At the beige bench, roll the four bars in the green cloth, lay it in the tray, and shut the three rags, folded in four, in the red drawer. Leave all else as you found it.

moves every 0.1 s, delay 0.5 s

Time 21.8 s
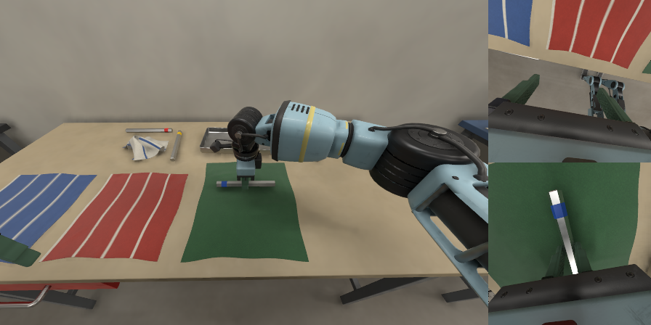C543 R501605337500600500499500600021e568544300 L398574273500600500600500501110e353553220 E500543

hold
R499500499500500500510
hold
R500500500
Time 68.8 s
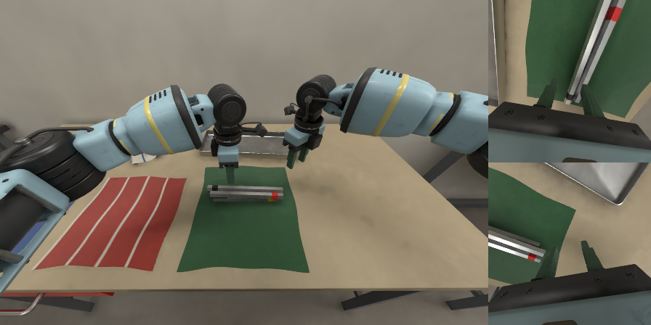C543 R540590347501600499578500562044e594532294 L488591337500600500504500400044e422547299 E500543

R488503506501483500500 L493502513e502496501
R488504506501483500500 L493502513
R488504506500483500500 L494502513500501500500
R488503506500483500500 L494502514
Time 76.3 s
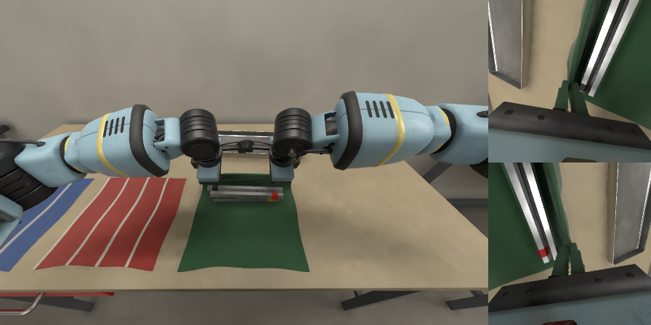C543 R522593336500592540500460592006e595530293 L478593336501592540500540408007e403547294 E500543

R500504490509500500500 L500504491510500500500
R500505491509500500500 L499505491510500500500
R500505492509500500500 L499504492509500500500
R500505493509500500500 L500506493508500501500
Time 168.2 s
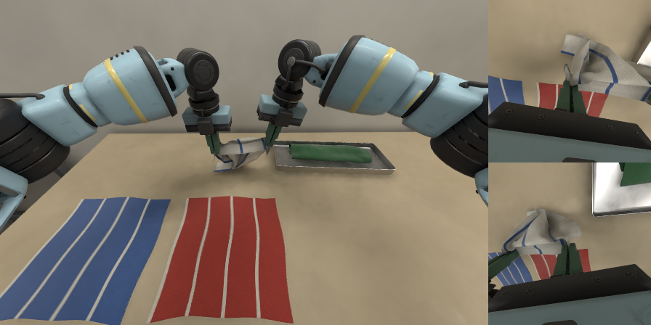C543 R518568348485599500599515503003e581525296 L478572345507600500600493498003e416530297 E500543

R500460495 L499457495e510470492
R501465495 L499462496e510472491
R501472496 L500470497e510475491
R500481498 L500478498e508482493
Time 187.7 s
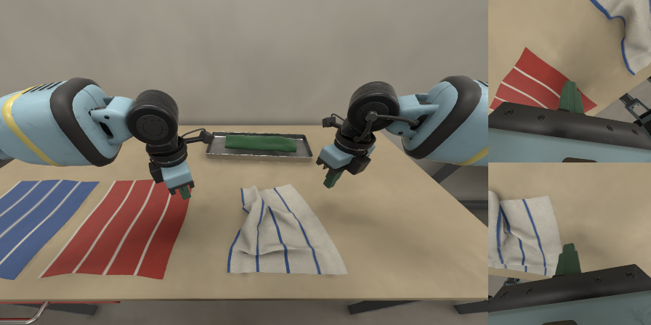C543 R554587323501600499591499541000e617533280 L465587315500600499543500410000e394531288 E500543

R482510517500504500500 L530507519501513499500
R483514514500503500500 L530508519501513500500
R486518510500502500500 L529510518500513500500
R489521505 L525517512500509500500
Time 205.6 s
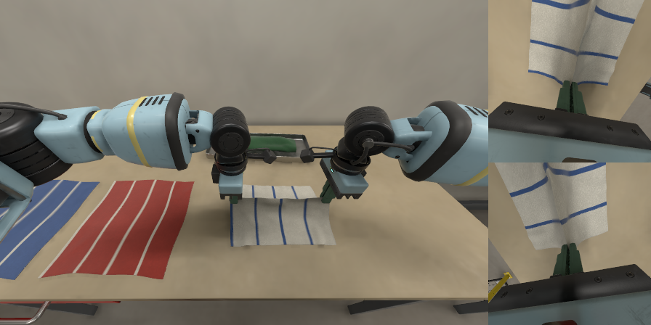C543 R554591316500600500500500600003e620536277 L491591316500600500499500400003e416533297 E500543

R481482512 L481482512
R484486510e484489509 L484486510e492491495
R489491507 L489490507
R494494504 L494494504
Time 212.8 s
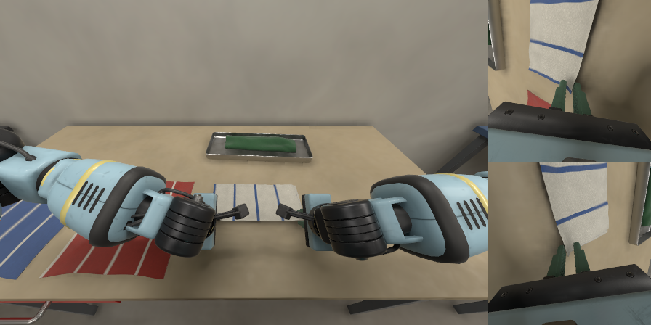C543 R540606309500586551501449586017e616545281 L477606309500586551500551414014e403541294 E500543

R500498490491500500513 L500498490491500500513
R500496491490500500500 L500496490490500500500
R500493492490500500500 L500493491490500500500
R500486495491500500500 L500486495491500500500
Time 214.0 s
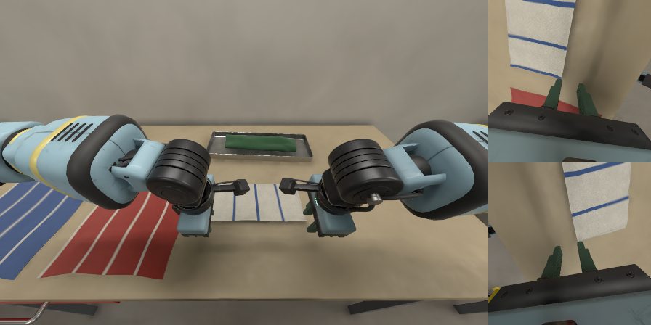C543 R540592300500599513501487599030e616534281 L477593300500599513499513401030e400533291 E500543

R500499500
hold
hold
B500501500
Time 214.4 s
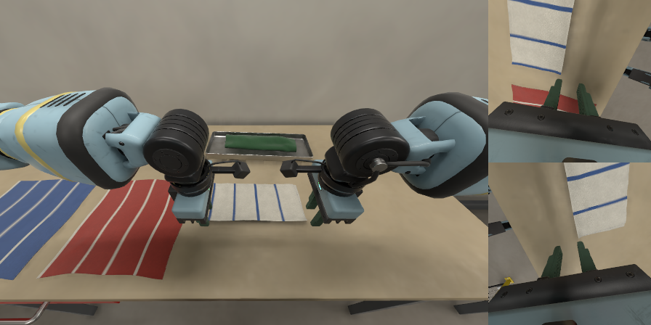C543 R540587300499600505501495600030e615532281 L477587300500600505499505400030e400530291 E500543

B499504500
B497507500
B495511500
B493515500
B492519500
B491522500
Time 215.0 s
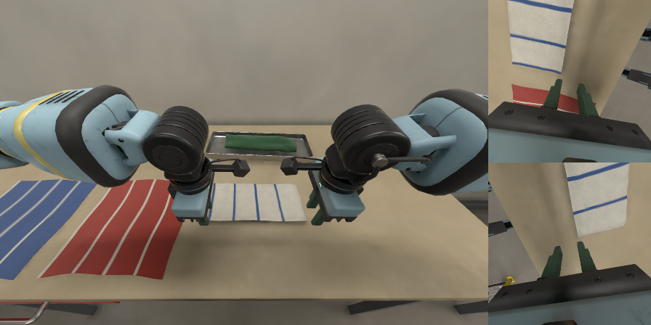C543 R540586300499600505501495600030e614531281 L477586300500600505499505400030e400530291 E500543

B489524500
B488527499
B487530499
B486532500
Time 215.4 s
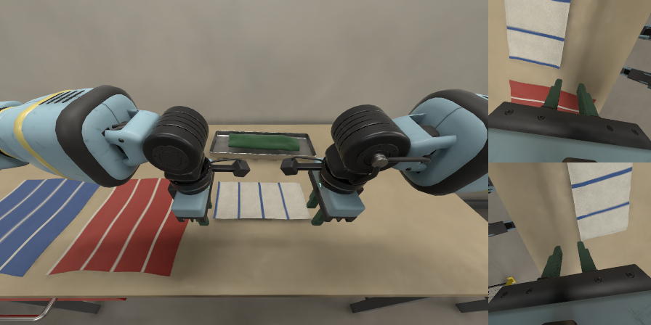C543 R540586300499600505501495600030e614531280 L477586300500600505499505400030e399530290 E500543

B486534500
B485536500
B484537500
B484537500
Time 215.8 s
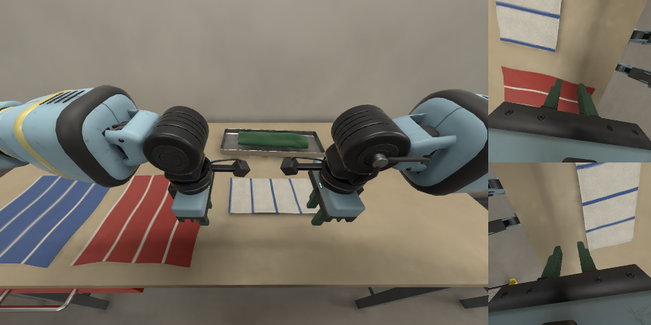C543 R540586300499600505501495600030e613532280 L477586300500600505499505400030e398530290 E500543

B484538499
B484538499
B484537500
B484536500
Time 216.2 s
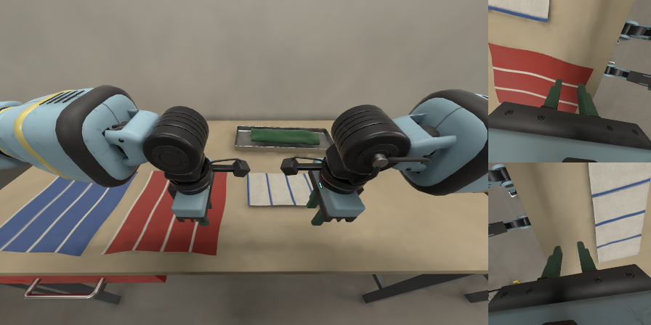C543 R540586300499600505501495600030e613531280 L477586300500600505499505400030e398530290 E500543

B485535500
B486534500
B487532500
B487529499
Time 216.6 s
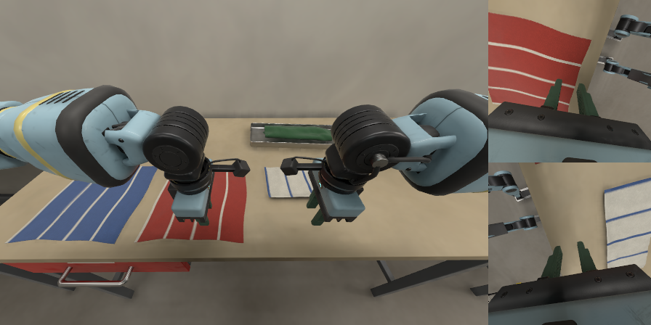C543 R540586300499600505501495600030e613531280 L477586300500600505499505400030e398530290 E500543

B488527499
B490524500
B491521500
B492518500
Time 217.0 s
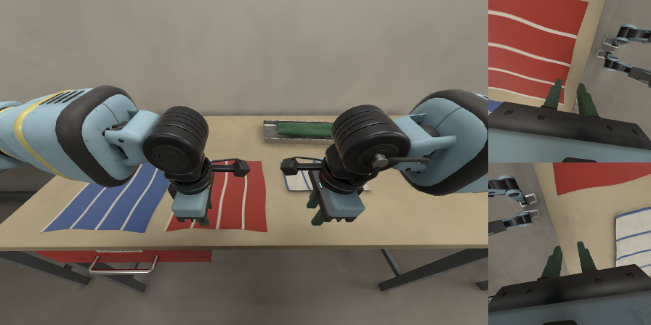C543 R540586300499600505501495600030e613532280 L477586300500600505499505400030e399530290 E500543

B494514500
B496511500
B497507500
hold
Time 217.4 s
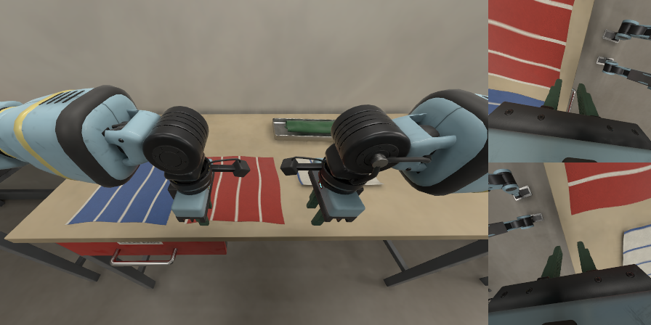C543 R540586300500600505501495600030e614532280 L477586300500600505499505400030e399530291 E500543

hold
hold
hold
hold
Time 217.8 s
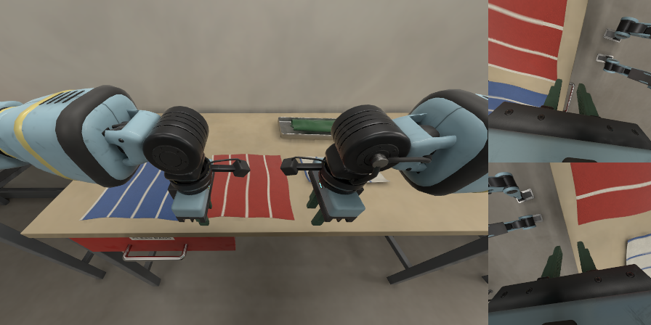C543 R540586300500600505501495600030e615531281 L477586300500600505499505400030e400530291 E500543

R499501506500500500514 L499501506500500500514
R498502513 L498502513
R497504523499500500500 L496504522499500500500
R496506530 L495506530
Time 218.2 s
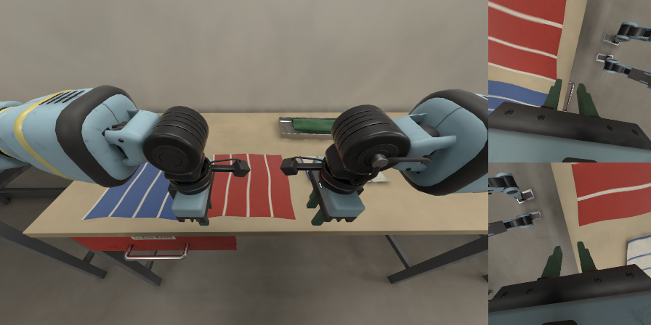C543 R540586300499600505501495600030e615531281 L477586300500600505499505400030e400530291 E500543

R495507535499500500500 L494507536499500500500
R494507538499499500500 L494507538499500500500
R494507540499499500500e481502513 L494507539499499500500e506503503
R494507539499500500500 L493507539499499500500
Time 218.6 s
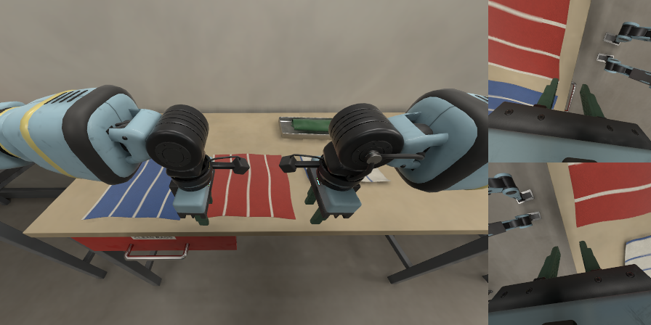C543 R539587304499600505501495600044e613533283 L476587304500600505499505400044e400531291 E500543

R495506539 L493506540499500500500
R495507538499500500500 L494507538
R495506534 L495506534500500500500
R496505528 L496505527
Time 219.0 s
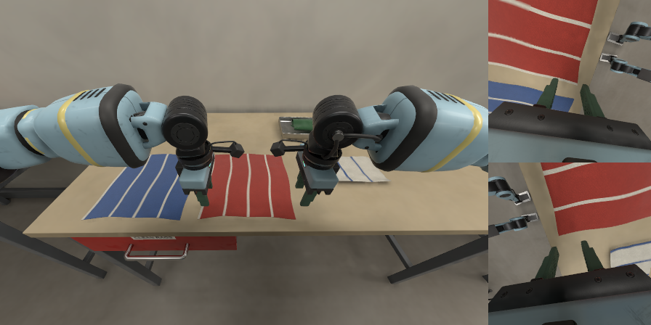C543 R537590320500600502500498600044e606535288 L474590320500600502499502400044e402534292 E500543

R497503519 L497503519500499500500
R498502512500499500500 L498501512
hold
L500500501
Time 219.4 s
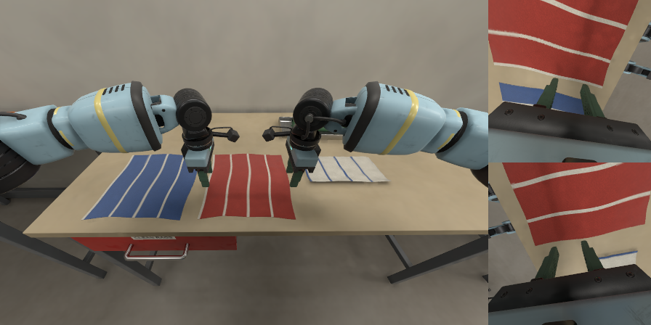C543 R535593337500600500500500600044e596537293 L471593337500600500499500400044e407537295 E500543

hold
hold
R500503501 L501504500
R501507501 L501508500e502500501
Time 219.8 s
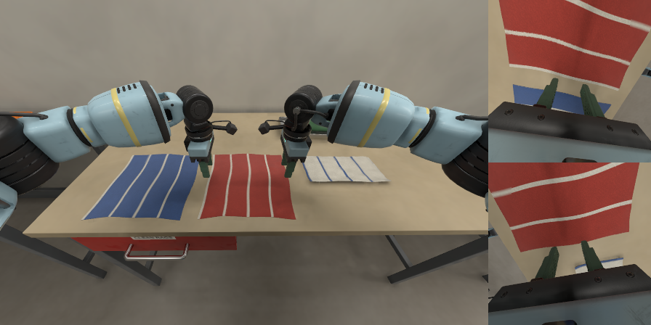C543 R534595344500600499500501600044e592538295 L469595344500600500500500400044e410538296 E500543

R502512501 L502513501
R503516501501501500500 L502515501
R503520500 L502519500500501500500
R502520500 L502519500
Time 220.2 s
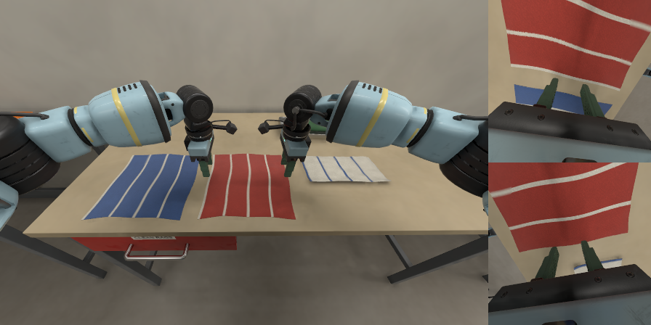C543 R534595344500600500500500600044e592538295 L469595345500600500500500400044e410538296 E500543

R501518500 L501517500
R500514500 L501514500
R500510500 L500510500
R500507500 L500507500
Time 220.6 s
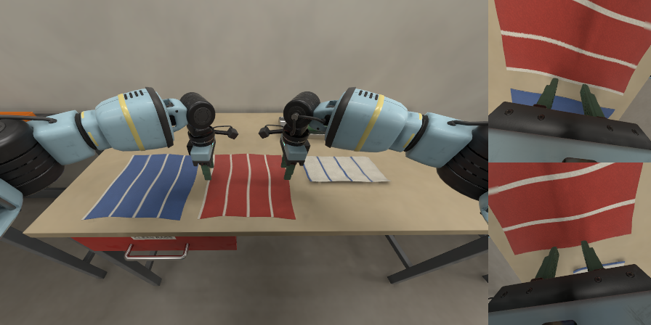C543 R535601345500600500500500600044e593541295 L470601345500600500500500400044e411541296 E500543

hold
hold
R500503501500500500496 L500503500500500500496
hold
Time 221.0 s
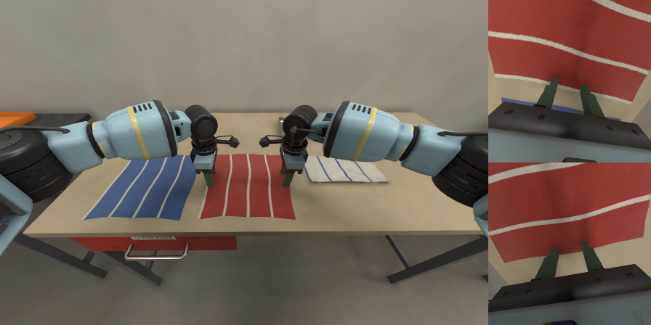C543 R535608345500600501500499600044e593545295 L471608345500600500500500400044e411545296 E500543

hold
hold
R500502500500500500496 L500503501500500500496
hold
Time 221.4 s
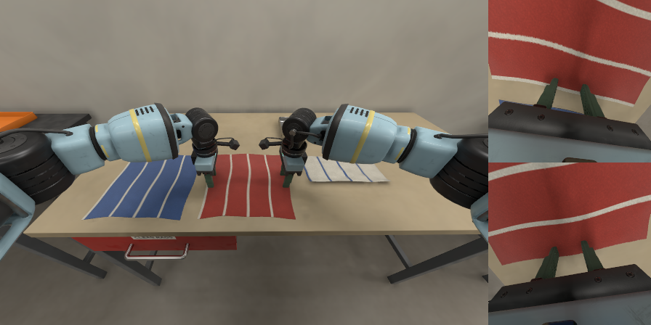C543 R535609345500600501500499600044e593545295 L471608345500600500500500400043e411545297 E500543

hold
R500502501500500500495 L499503500500500500495
hold
hold
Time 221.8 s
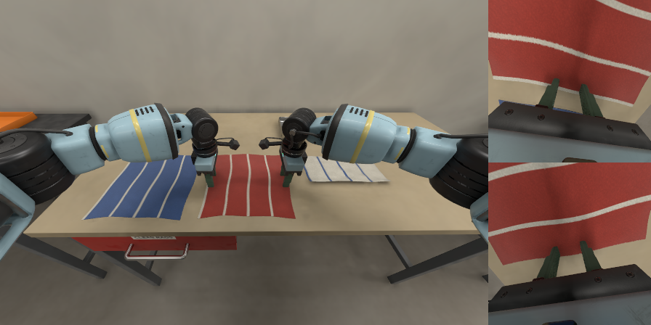C543 R535609345500600500500500600036e593545295 L471608345500600500500500400036e411545297 E500543

hold
R500502500500500500497 L500503500500500500496
R500502500500500500497
hold
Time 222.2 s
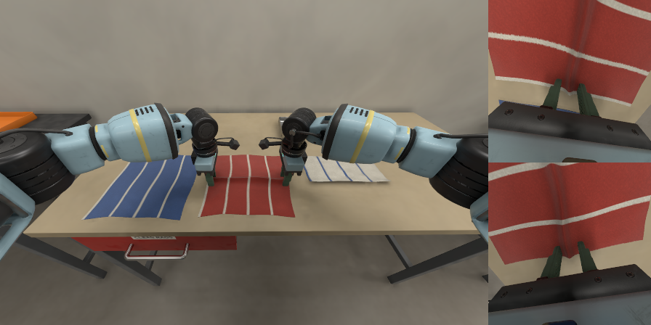C543 R535609345500600500500500600031e593545295 L471608345500600500500500400032e411545297 E500543

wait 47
R500502501500500500495 L499503501500500500496
hold
L500503500
hold
hold
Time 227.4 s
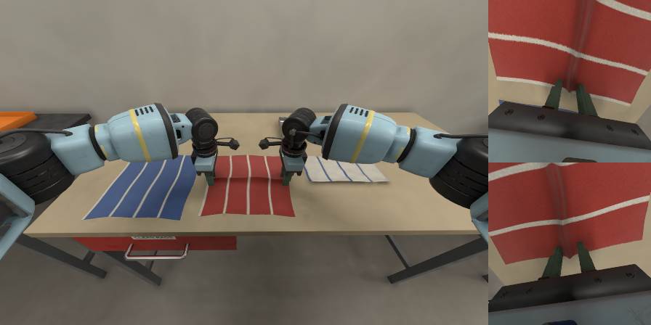C543 R535609345500600500500500600029e593545295 L471608345500600500500500400028e411545297 E500543

R500502500500500500496 L500503500500500500496
hold
R500502500500500500496 L499503500500500500495
hold
hold
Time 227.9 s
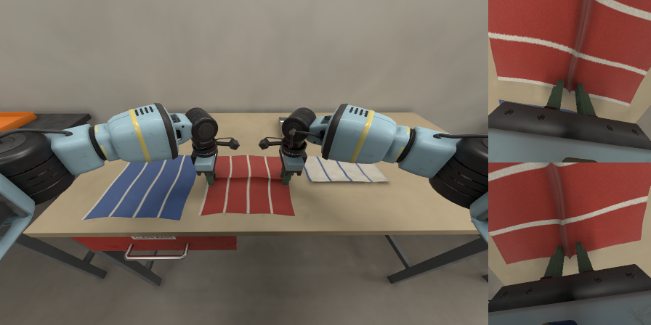C543 R535609345500600500500500600024e593545295 L471608345500600500500500400024e411545297 E500543

R500502500500500500496 L500503501499500500496
hold
L500503500500500500500
R500502501500500500494 L499503500500500500494
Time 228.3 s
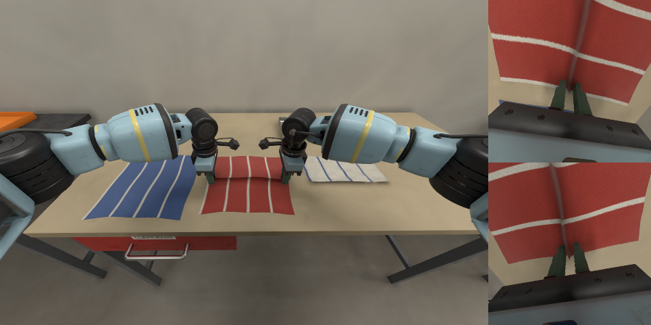C543 R535609345500600500500500600016e593545295 L471608345500600501500501400016e411545297 E500543

R500502501500500500494 L499503500500500500494
hold
hold
hold
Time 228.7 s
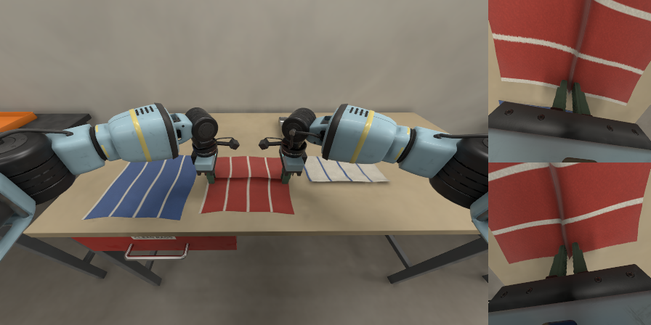C543 R535609345500600501500499600012e593545295 L471608345500600500500500400012e411545297 E500543

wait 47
R501497500 L499498500
R501491500 L499492500
R500482500500500500495 L499482500e499489500
R501476499e500485500 L499475500e500484500
R501471500 L499471500
R501468501 L499469501500499501500
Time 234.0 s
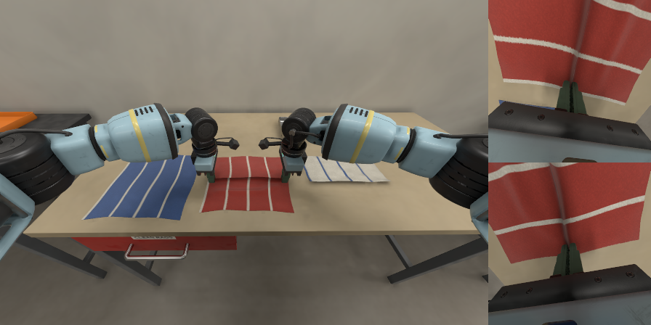C543 R535609345500600501500499600003e593545295 L471608345500600500500500400003e411545297 E500543

R501468502 L499468503
R502468504 L499467504
R501469506 L499468506
R501470509 L499470509e509484501
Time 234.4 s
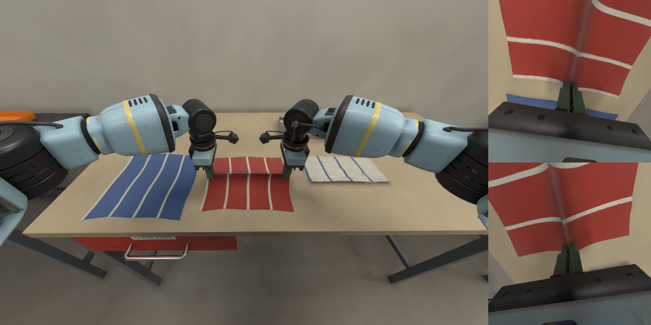C543 R535600345500600501500499600003e593539295 L471600345500600500500500400003e410539296 E500543

R501474515499500499500 L499475515e514485502
R501478520 L499478521
R501481521 L499481522
R501487518 L499487518
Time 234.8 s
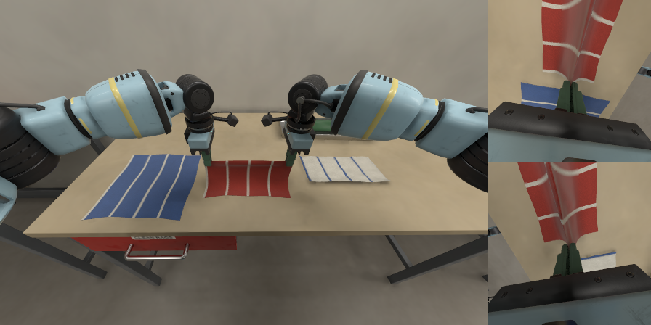C543 R535586346500600501500499600003e592533294 L470585346500600500500500400003e412533296 E500543

R501490513 L499491512
R501494508 L499494508
R501498505
R501500502
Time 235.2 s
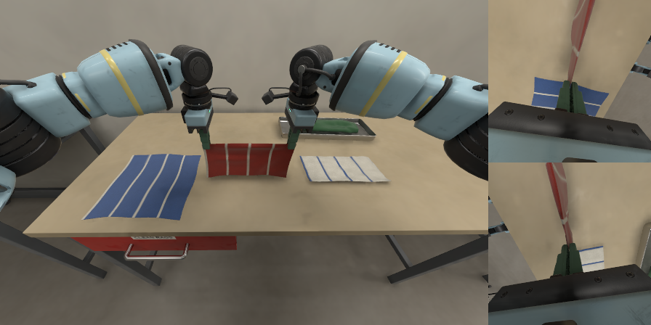C543 R535574353500600499500501600003e585528296 L470574353500600500500500400003e419528297 E500543

L499501501
hold
hold
hold
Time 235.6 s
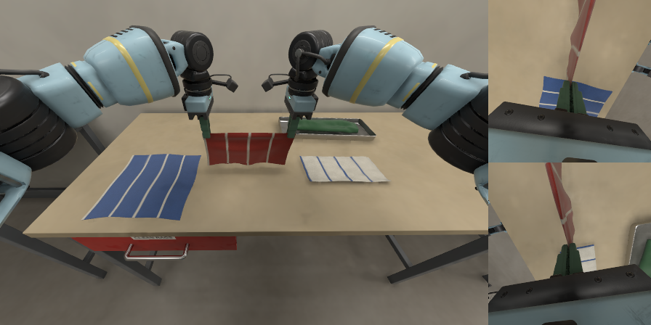C543 R536570358500600500500500600003e580527297 L470570358500600500500500400003e424526298 E500543

hold
hold
R501505499 L499505499
R501510497 L499510497
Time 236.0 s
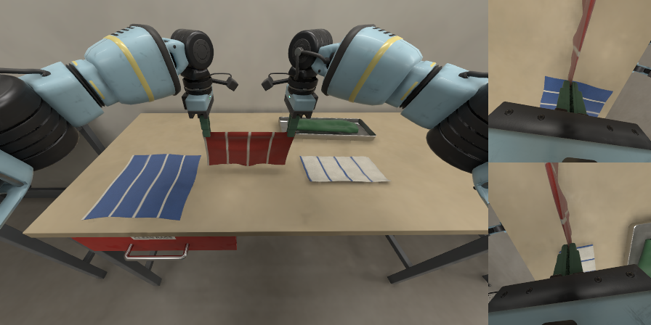C543 R535570358500600500500500600003e580527297 L470570358500600500500500400003e424526298 E500543

R502515495501500500500 L499515495
R502518492 L499518492501500500500
R502519487503500499500 L499519487503500500500
R501518483505500499500 L498518483505500500500e475504495
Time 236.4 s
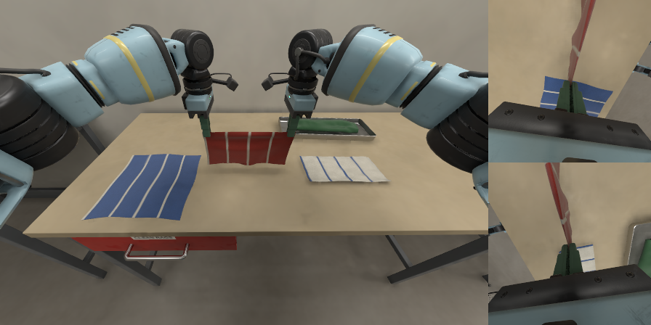C543 R535570358500600500500500600003e581527297 L470571358500600500500500400003e423527298 E500543

R501517480506500500500 L498518480506500501500e476502494
R502517479507500500500 L498517479507500501500
R502518480507500500500e522503491 L499518479507500500500
R501518480507501500500 L498519480507500500500
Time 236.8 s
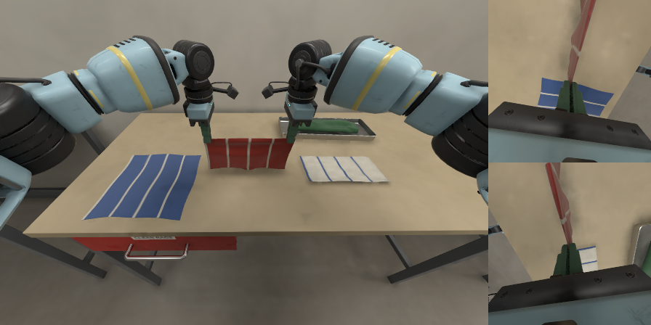C543 R536577355500600501500499600003e587530296 L470577355500600501500501400003e417530297 E500543

R501518480508501500500 L498519481507500500500
R502519480508500499500 L499518480508500500500
R502517481508500499500 L499518480508500500500
R501517481508500500500 L498518480508500500500
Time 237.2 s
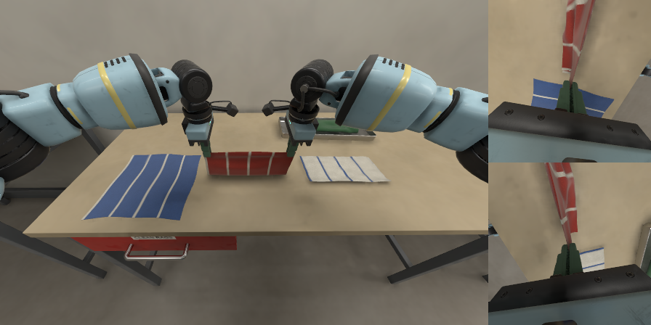C543 R536584347500599512500488599003e597532292 L470584347500599511500511401003e407531294 E500543

R501518480509500500500 L498518480508499501500
R502517480509500500500 L499517480509500501500
R502516480509500500500 L499516480509500500500
R501516480508501500500 L499516480508500500500e493504497
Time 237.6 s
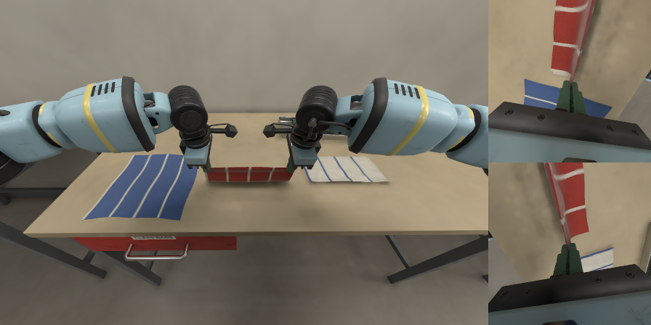C543 R536591338500597524500476597003e604535289 L470591338500597523500523403003e400534292 E500543

R501515479508501499500e506506497 L498515479508500500500
R501513479508500499500e504505498 L499512478508500500500
R501510480507500500500 L499510480507500500500
R501508483506500500500 L499509483505499500500
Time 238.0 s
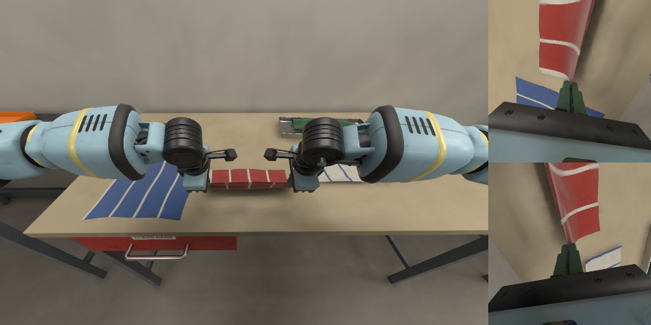C543 R536598330500593536500464593003e609539286 L470598330500593536500536407003e396538290 E500543

R501506488504500500500 L499506487504499500500
R501504492502500500500 L499505491502500501500
hold
R502502498
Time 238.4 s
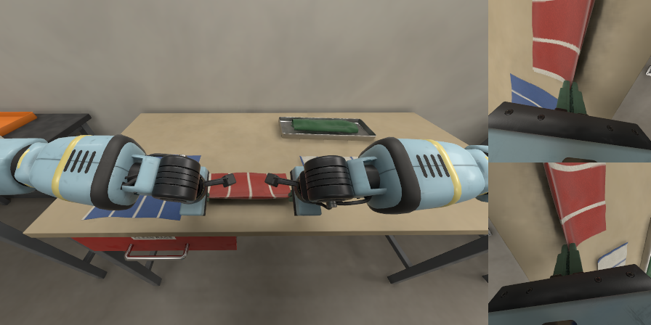C543 R536604321500588548500452588003e611541285 L470604321500588548500548412003e395540289 E500543

hold
R501501499
R501501499500501499511 L499501499500500500511
R501500499 L499500499
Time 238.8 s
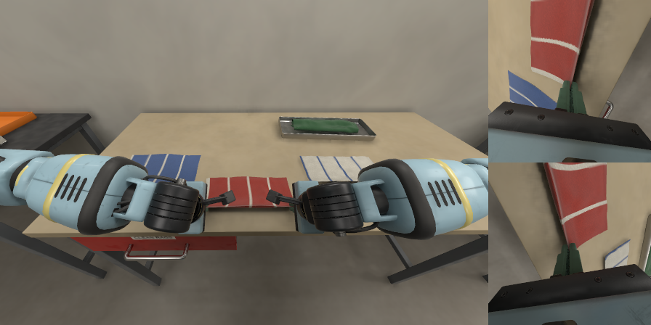C543 R536605317499585552500448585003e611543285 L470606316500585552500552415003e395541289 E500543

R500499498 L500499498
L500498499
hold
R500500500
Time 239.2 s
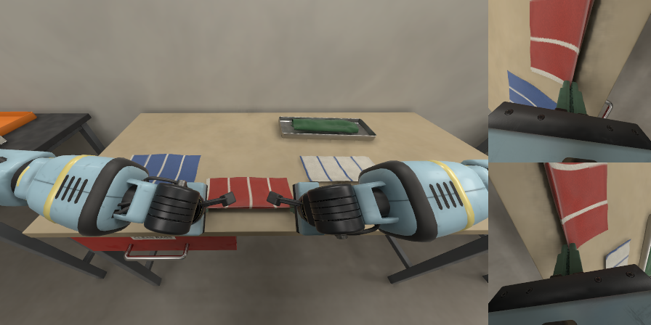C543 R536606316500585552500448585005e611543285 L470606316500585552500552415008e395542289 E500543

hold
hold
hold
R499499498499500501503 L501500498499500500503
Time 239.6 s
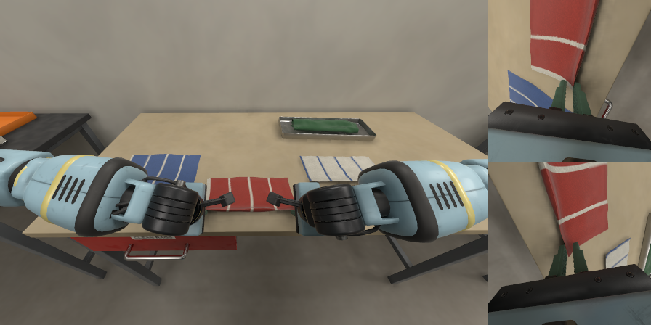C543 R536605316501585552500448585014e611543285 L470605316500585552500552415014e394541289 E500543

R499498496497499501500 L502499496498500500500
R500498495495499500500 L502499494495500500500
R500499494494500500500 L501499493493500500500
R500499493492500500500 L500499492492500500500
R500499491491500500500 L499498491491499500500
R500498490491500500500 L500498491491500500500
R500498490491500500514 L500499490491500500513
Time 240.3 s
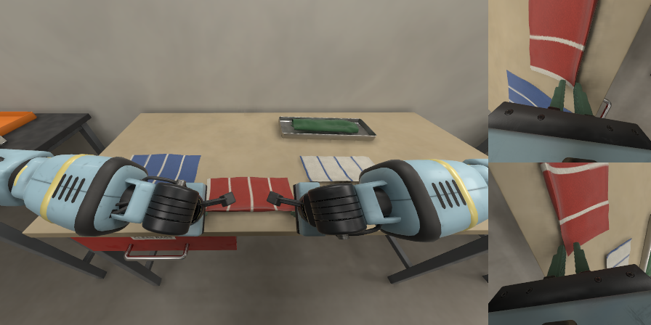C543 R536605315500587550500450587017e611542285 L470605315500587550500550413017e395541289 E500543

R500496490490500500500 L500496490491500500500
R500493492490500500500e499491500 L500492492490500501500
R500486495491500500500 L500486496490500501500
R500479498491500500500 L500479498491500500500e501487499
